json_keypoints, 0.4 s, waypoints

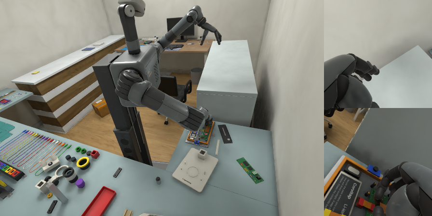R 406 144 33, 1 0 -100, 38 92 0, 3, tips 17 33 107, 25 60 108, 6 44 75, -13 40 67. L 428 456 526, 0 0 -100, -100 0 0, 96, tips 17 13 122, 29 -106 123, 6 -107 125, -18 -107 121. Base. Camera 386 -788 877, -24 78 -58, 97 20 -12
{"right": {"points": [405.0, 144.0, 152.8, 401.6, 133.2, 32.8, 410.3, 154.2, 32.8], "thumb": [17.4, 32.6, 107.2], "index": [25.1, 60.0, 108.4], "middle": [5.6, 43.6, 74.9], "ring": [-13.1, 40.2, 66.7]}, "left": {"points": [427.6, 455.6, 645.6, 369.7, 455.6, 525.6, 485.7, 455.5, 525.6], "thumb": [16.9, 12.7, 121.9], "index": [29.1, -106.0, 123.5], "middle": [5.6, -106.9, 124.6], "ring": [-18.0, -107.0, 121.0]}, "base": [0.0, 0.0, 0.000]}

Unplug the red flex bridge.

{"right": {"points": [404.7, 143.7, 147.3, 401.1, 132.2, 27.3, 410.4, 154.5, 27.3], "thumb": [17.2, 31.4, 107.6], "index": [25.3, 60.2, 108.4], "middle": [5.6, 43.7, 75.5], "ring": [-13.1, 40.3, 67.2]}, "left": {"points": [427.3, 456.7, 644.4, 369.2, 456.8, 524.4, 485.2, 456.6, 524.4]}}
